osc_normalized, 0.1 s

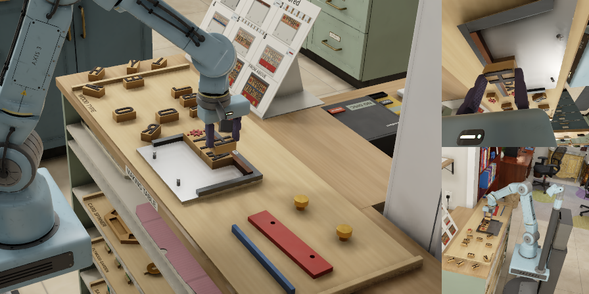R 444 -153 90, 0 1 -100, -100 1 0, 50. Camera -199 -1320 860, 43 75 -51, 88 -48 3

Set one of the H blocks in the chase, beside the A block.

[-0.001, -0.009, -0.030, 0.000, 0.000, 0.000, -0.12]
